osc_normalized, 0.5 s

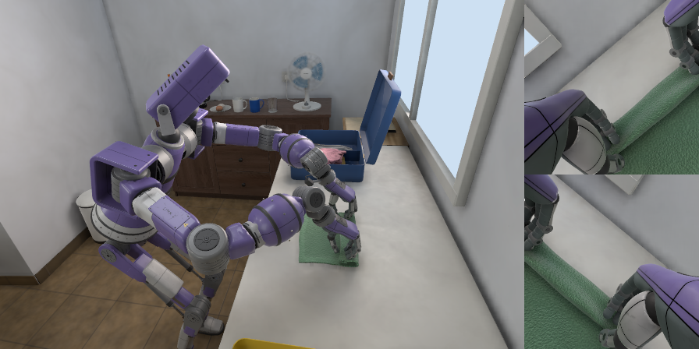R 661 -96 31, -2 0 -100, 99 15 -2, 14, tips 15 32 124, 21 61 125, 4 61 125, -13 62 122. L 658 73 29, -1 0 -100, -99 12 1, 14, tips 15 -32 124, 21 -61 125, 4 -62 125, -13 -62 122. Base. Camera 631 -801 690, -24 84 -49, 97 23 -7

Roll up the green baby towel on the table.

[0.012, 0.001, 0.019, -0.001, 0.402, -0.002, 0.70, 0.000, 0.000, 0.000, 0.000, 0.000, 0.000, 0.000, 0.000, 0.000, 0.000, 0.000, 0.000, 0.013, -0.002, 0.023, -0.016, 0.412, -0.011, 0.70, 0.000, 0.000, 0.000, 0.000, 0.000, 0.000, 0.000, 0.000, 0.000, 0.000, 0.000, 0.000, 0.000, 0.000, 0.000]
